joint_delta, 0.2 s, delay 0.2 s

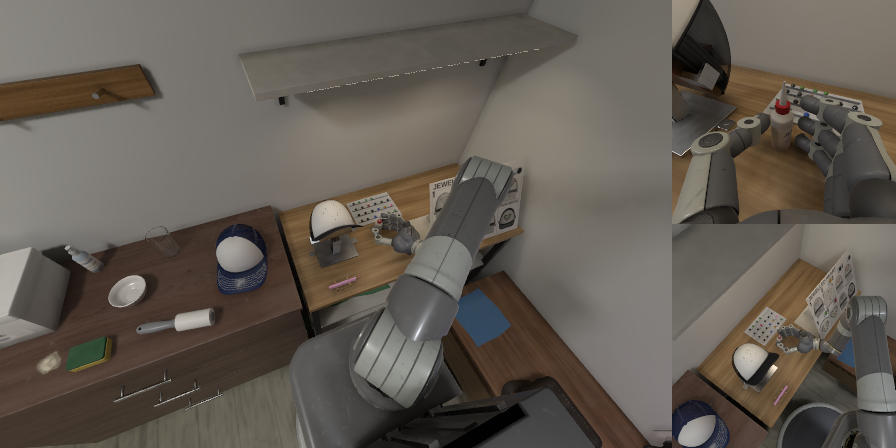R joints 56 74 -3 104 -49 -90 119, 542 -287 833, 91 31 -28, 32 -95 0, 37, tips 0 -31 176, 30 29 178, 0 30 178, -30 28 178. Torso joints 847. Camera 9 128 1708, 56 -23 -80, -38 -93 0

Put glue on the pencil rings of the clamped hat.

R500500500500500500500487t500508500i500494500m500494500r500492500
